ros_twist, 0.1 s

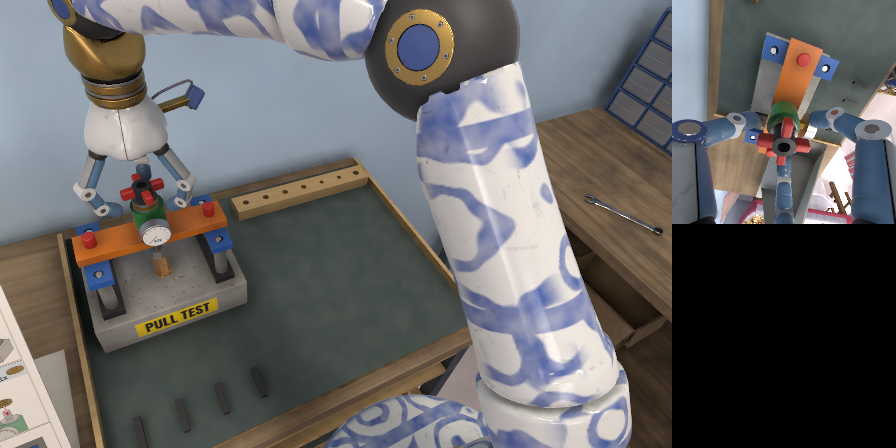R 557 209 1013, 0 0 -100, -98 22 0, 62, tips 0 -39 141, 34 19 141, -34 19 141. Base. Camera 77 240 1453, 56 -40 -73, -47 -88 11

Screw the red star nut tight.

twist: {linear: {x: 0.000, y: 0.000, z: 0.000}, angular: {x: 0.00, y: 0.00, z: 0.00}}
gripper: {position: 0.062}
thumb: {thumb_x: 0.000, thumb_y: 0.000, thumb_z: 0.000}
index: {index_x: 0.000, index_y: 0.000, index_z: 0.000}
middle: {middle_x: 0.000, middle_y: 0.000, middle_z: 0.000}
cmd_vel: {linear: {x: 0.000, y: 0.000}, angular: {z: 0.00}}
